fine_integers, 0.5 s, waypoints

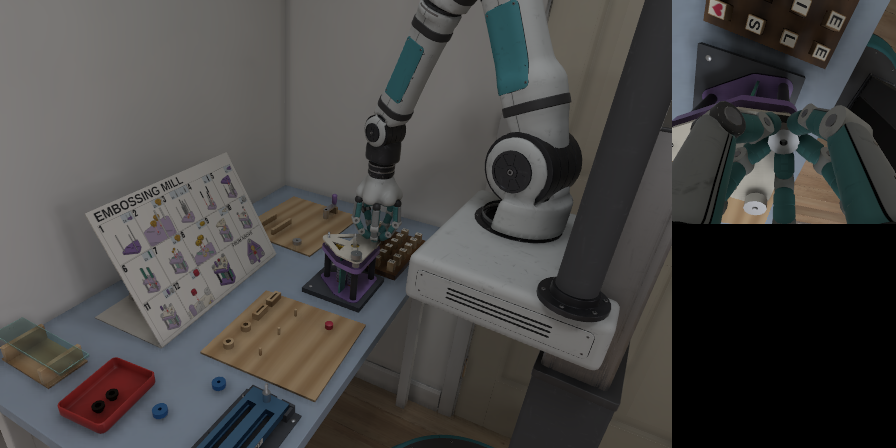R 383 -104 146, -1 -1 -100, -86 51 0, 21, tips 0 -18 146, 17 -5 146, 10 15 146, -11 16 146, -18 -6 146. Base. Camera -65 792 686, 47 -75 -46, -83 -55 5
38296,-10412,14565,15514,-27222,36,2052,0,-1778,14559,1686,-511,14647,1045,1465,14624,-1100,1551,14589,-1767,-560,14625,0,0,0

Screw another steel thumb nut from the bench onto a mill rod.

38278,-10410,14498,11453,-29144,17,582,0,-797,14014,462,-41,14004,-52,71,13628,-241,520,13883,-284,-1,13819,-10,9,1
